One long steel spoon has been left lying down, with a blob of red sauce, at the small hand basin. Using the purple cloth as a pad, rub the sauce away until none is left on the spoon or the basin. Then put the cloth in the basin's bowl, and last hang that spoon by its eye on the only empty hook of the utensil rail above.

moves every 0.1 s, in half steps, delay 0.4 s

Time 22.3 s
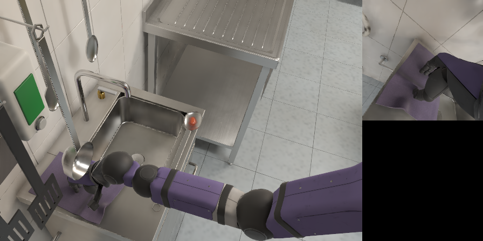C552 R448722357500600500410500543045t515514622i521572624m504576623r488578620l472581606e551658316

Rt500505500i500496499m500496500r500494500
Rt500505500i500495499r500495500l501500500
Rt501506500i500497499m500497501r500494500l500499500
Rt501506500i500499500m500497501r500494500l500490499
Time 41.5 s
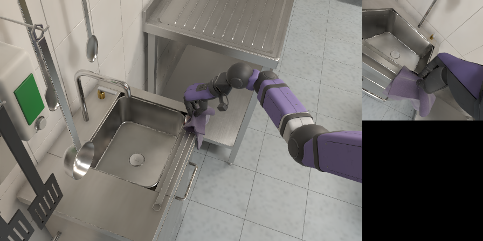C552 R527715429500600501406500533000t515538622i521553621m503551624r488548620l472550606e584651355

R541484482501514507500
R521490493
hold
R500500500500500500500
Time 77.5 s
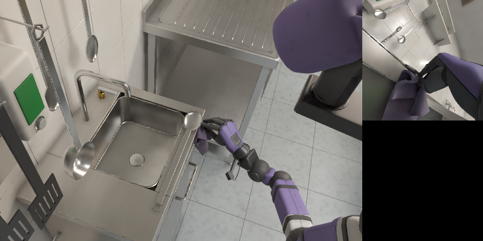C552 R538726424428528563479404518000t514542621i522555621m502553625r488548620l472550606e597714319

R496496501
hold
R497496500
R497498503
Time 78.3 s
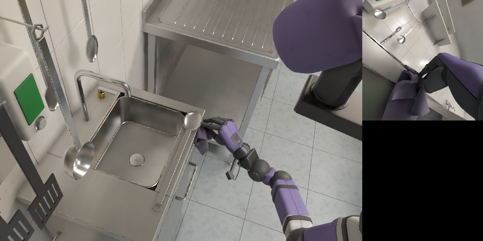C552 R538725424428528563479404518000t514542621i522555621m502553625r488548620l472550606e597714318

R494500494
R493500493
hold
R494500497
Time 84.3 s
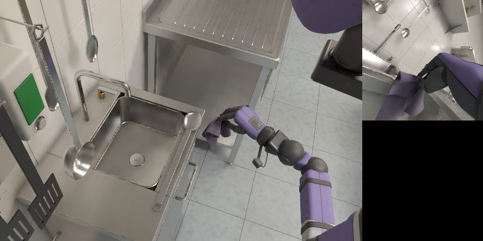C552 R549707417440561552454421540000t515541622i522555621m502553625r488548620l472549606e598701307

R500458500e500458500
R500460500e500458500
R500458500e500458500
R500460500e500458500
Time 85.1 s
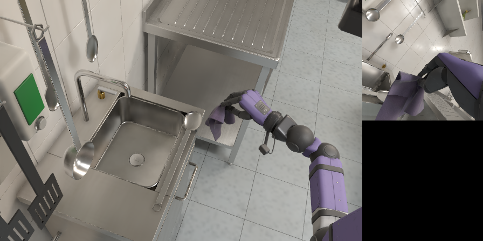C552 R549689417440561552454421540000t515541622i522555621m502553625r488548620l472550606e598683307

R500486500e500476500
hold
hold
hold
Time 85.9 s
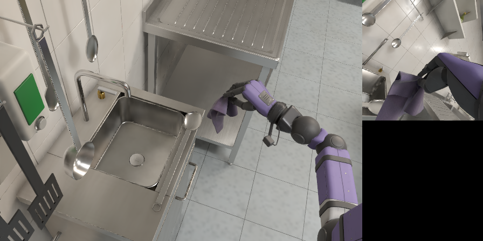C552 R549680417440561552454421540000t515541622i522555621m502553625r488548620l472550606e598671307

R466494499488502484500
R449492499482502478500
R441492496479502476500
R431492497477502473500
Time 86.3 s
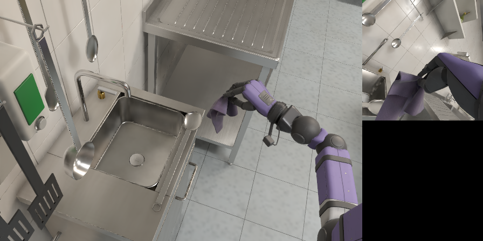C552 R549680417441562551454421541000t515541622i522555621m502553625r488548620l472549606e598671307

R427496496477500473500
R424498498478494471500
R419506497478490471500
R415510498479486473500
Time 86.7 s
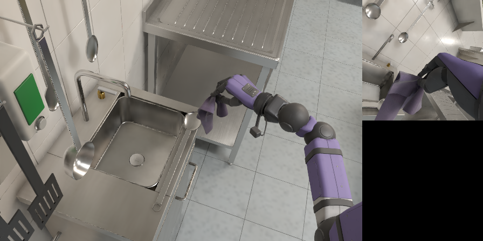C552 R538679416453577543442436551000t514541622i522555621m502553625r488548620l472549606e596671308

R414514497479484473500
R417512500481484474500
R421512498482484476500
R436510497486486480500
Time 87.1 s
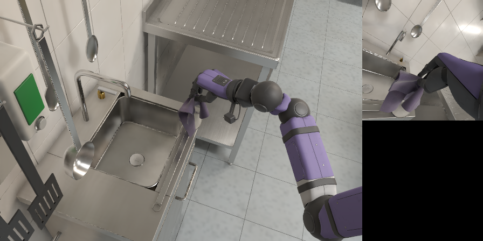C552 R522680415469591527429459557000t515541622i522554621m502552625r488548620l472549606e592669319

R456506498490490487500
R479504498493496493500
R494502500
R500500500500500500500
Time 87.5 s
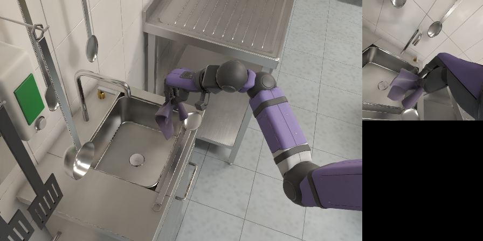C552 R505684414484598511417481552000t515541622i522554621m502552625r488548620l472549606e581662336

hold
hold
hold
hold
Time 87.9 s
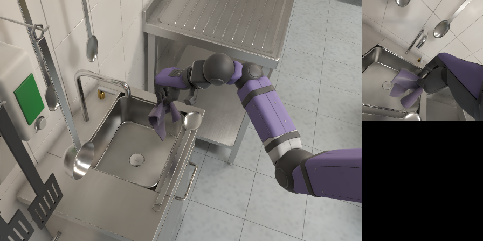C552 R501684414489599507415487550000t515541622i522554621m502552625r488548620l472550606e576658342

hold
hold
hold
hold
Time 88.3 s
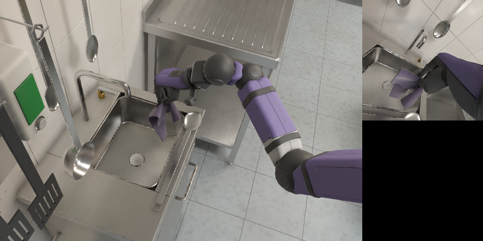C552 R501684414488599507415486550000t515541622i522554621m502552625r488548620l472549606e576659342

hold
hold
hold
hold
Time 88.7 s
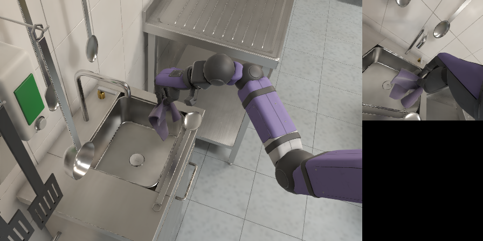C552 R501684414488599507415486550000t515541622i522554621m502552625r488548620l472550606e577659342

hold
hold
hold
hold
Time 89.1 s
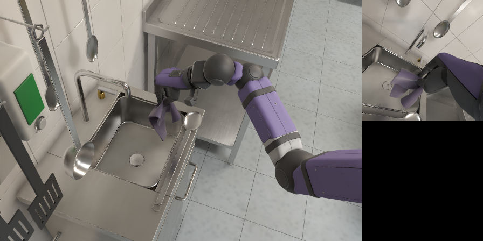C552 R501684414488599507415486550000t515541622i522554621m502552625r488548620l472550606e577659342

hold
hold
hold
hold
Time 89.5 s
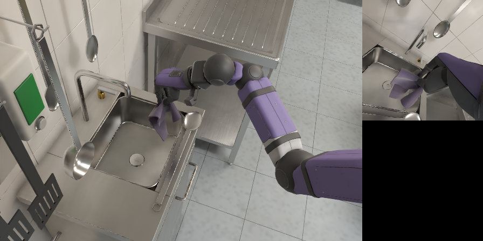C552 R501684414488599507415486550000t515541622i522554621m502552625r488548620l472550606e577659342

hold
hold
hold
hold
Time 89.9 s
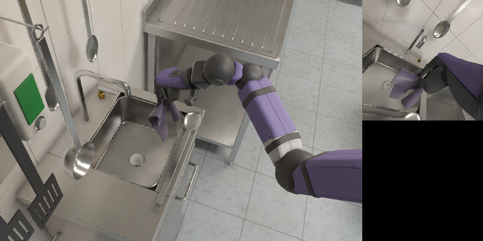C552 R501684414488599507415486550000t515541622i522554621m502552625r488548620l472549606e577659342

hold
R487522490497496497500
R476548478497492494500
R464570465496490490500
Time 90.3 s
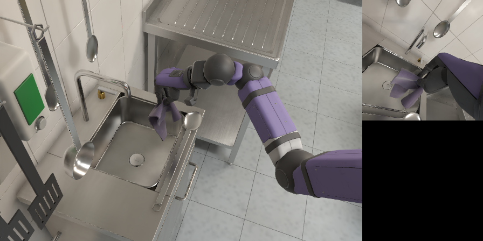C552 R501684414488599507415486550000t515541622i522554621m502552625r488548620l472550606e577659342

R457584458496488490500
R454592458496488490500
R460598461496488490500
R467602471497490491500
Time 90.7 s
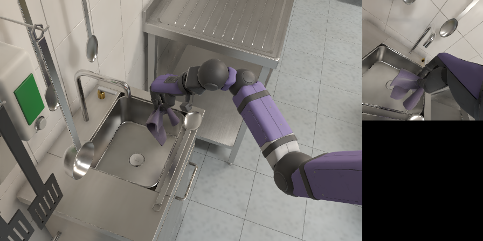C552 R498691411491599505413489547000t515541622i522554621m502552625r488548620l472550606e576659340

R475604480499494496500
R483606486500498497500
R490602493
R494580497
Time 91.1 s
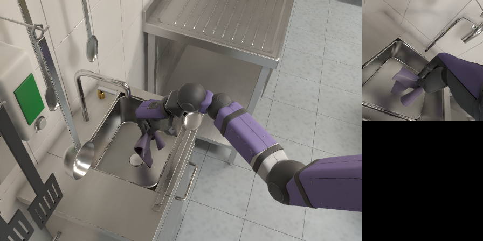C552 R489711402498600501408498539000t515541622i522554621m502551625r488548620l472549606e571660336

R499556499
R499528499
R499508501
hold
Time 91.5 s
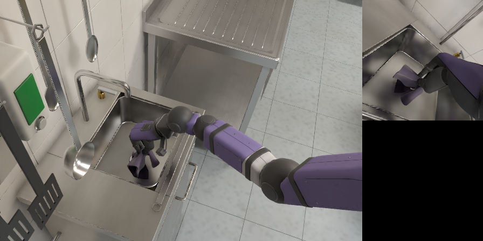C552 R485733400500600500407500538000t515541622i522554621m502551625r488548620l472549606e567659336

hold
hold
Rt507541472
Rt506537477i497480491m503484491
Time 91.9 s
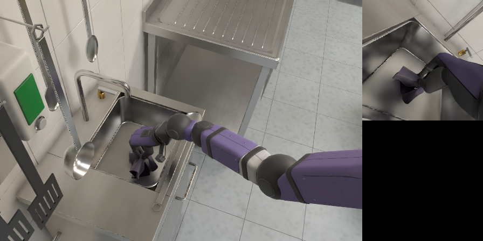C552 R485738400500600500407500538000t515541622i522554621m502551625r488548620l472549606e565657337

Rt503522490i499498500m502497498r500498498l501499500
Rt500488503i501527503m500522503r503487486l506493495
Rt499464503i501541501m501539502r504483471l511486484
Rt499454502i501541497m503546498r503487465l510485472
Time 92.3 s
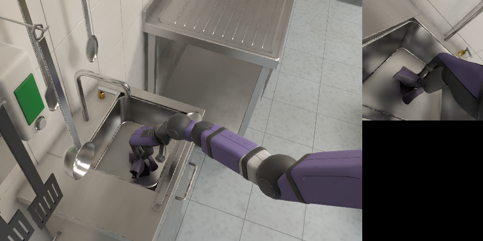C552 R485738400500600500408500538000t515541622i522554621m502551625r488548620l472549606e565657337

Rt500461498r501495471l505490469
Rt500478496i500512496r500501485l502496482
Rm501507498r499502496l501500493
Rt502495499m500503499
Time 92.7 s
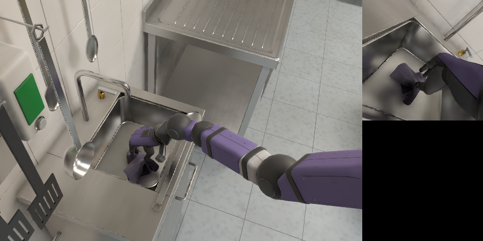C552 R485738400500600500408500538046t515521626i523585623m503580628r491532599l480538597e565657337

Rl501501499
Rt499499500
Rt498502500i500499501m500499500l501500496
R503482503t498510500i500491503m500490500
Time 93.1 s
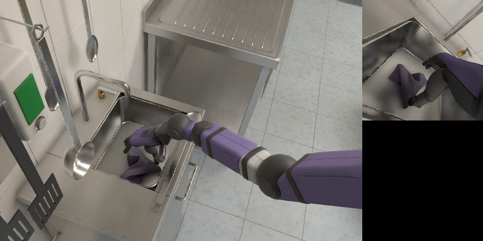C552 R485738400500600500408500538093t515492622i524603619m506604623r492531578l481532574e565657337

R505458509t499512500i500489503m500488500
R507430516500502500500t500510500i500489503m500489500
R510410519500504500500t500510500i500489502m500489500l501500500
R522404517t500511500i500490501m500489500
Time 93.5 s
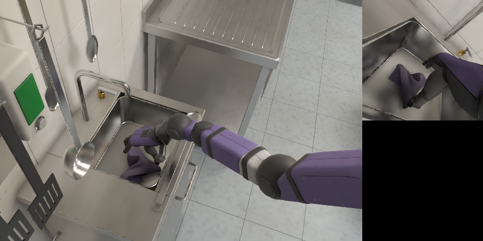C552 R485738400500600500407500538093t515491622i524603619m506604623r491532578l481532572e565657337

R542410518t500510499i500487500m500489499
R566436514497498500500t500507500i500490500m500488500
R590472508497494500500t500506500i500490500m500488500
R605498502497492500500t500505500i500495500m500490500
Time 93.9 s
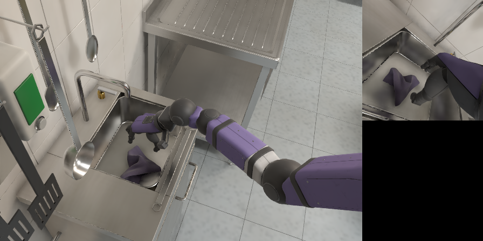C552 R487722403500600501408500540068t515505622i524588623m506589623r491532578l481532570e568659336

R602508499497490500500t500507500i500494500
R585510499497492500500t500508500
R562510498497494500500t500498500i500498500m500499500
R534506498t501511497i499492499m500493498r500499497l501500498
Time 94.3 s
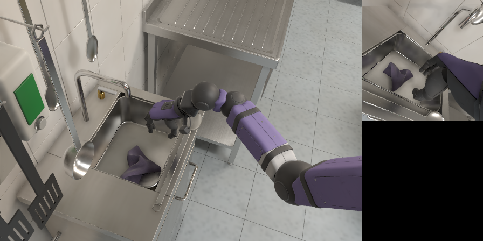C552 R503711405500600501407500537044t515515622i524575623m506574623r491532578l481532570e576661336

R513502502500498500500t500504500i500499500m501500500r500500499l501500500
R501500501t501513497i500494499m500496499r500499498l501500499
Rt499499501i501503500m500504501r500500501l500500501
hold
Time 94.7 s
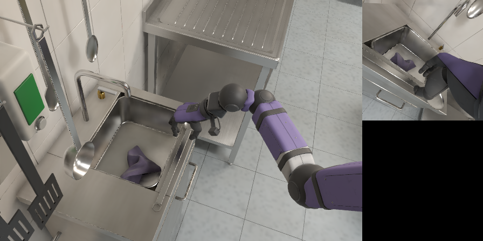C552 R519713405500600500406500533035t515520622i524571623m506570623r491532578l481532570e584663336

R501514499
R502534496499498499500l501501501
R502542496
R500534500
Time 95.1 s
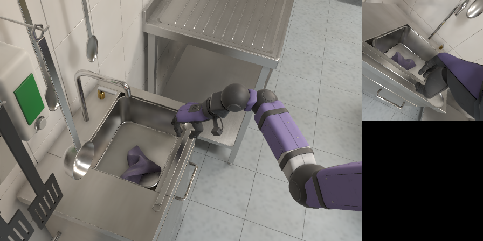C552 R520713405500600500405500532024t516528621i524567623m506568622r491531578l481532570e585663336

R500522500
hold
hold
hold
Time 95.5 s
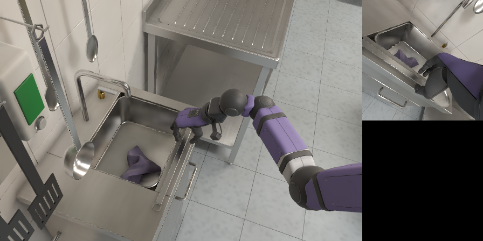C552 R520719404500600499405501531030t515525622i524570623m506570623r491531578l482532570e585663335

hold
hold
R500502500
R501504499
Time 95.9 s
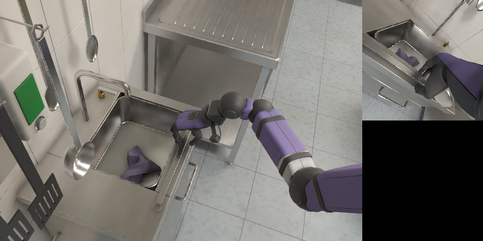C552 R520721404500600499405500531030t515525622i524570623m506570623r491531579l482532570e585664334

R501504499
R500502500
R499502501t500502500m500498500
Rt500506500i500497500m500495500
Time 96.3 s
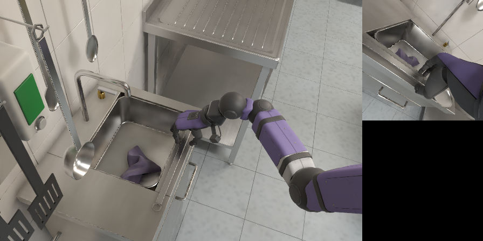C552 R520721404500600499405500532030t515525622i524570623m506570623r491531579l482532570e585664334

hold
Rt500505500i500497500m500495500
Rt500504500i500497500m500495500
Rt500504500i500497500m500495500
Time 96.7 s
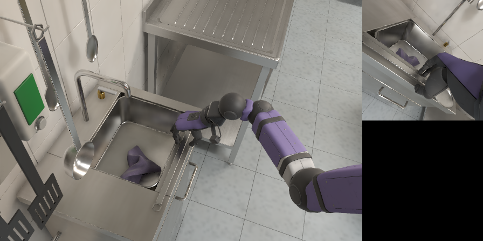C552 R520722404500600499405500532029t515526622i524570623m506569623r491531579l482532570e585664334

Rt500504500i500497500m500495500
R500502500t500499500i500497500m500500499
Rt500499499i500496499m500500499
R501504499
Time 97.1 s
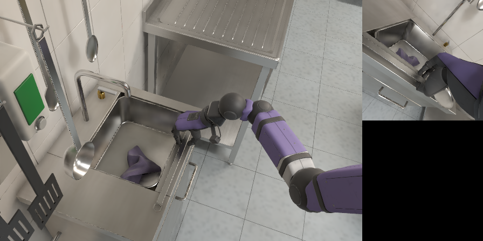C552 R520722404500600499405500532017t515532622i524566623m506563623r491531579l482532570e585664334

Rt500506498i499500500m500497499r500500499
Rt501512497i499499500m500494499r500499497l501499498
Rt502516495i499496499m499493497r500499496l501499496
R500502500i499494499m499492498r500499496l502499496
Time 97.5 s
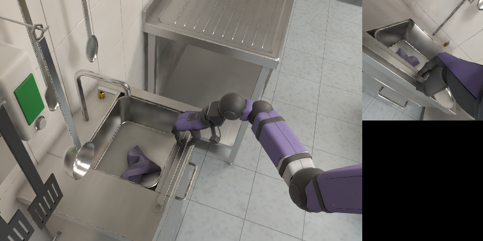C552 R520722404500600499405500531017t515531622i524562623m507563623r491531579l482532570e585664334

Rm499492497r500499496l502500496
Rt501513496r500499496l502500496
Rr500499496l501499496
Rr500499496l501499496
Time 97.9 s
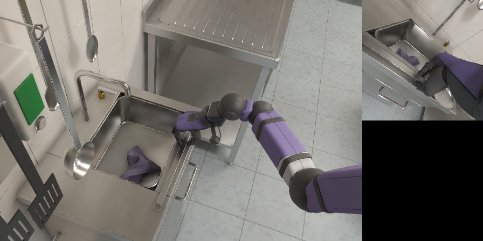C552 R520722404500600499405500531014t515534622i524563623m506562623r491531576l482531568e585664334

Rr500499496l500499496
R500500500r500499496
R500482500r500499496l500500498
R499456501501500501500r500500496l500501498
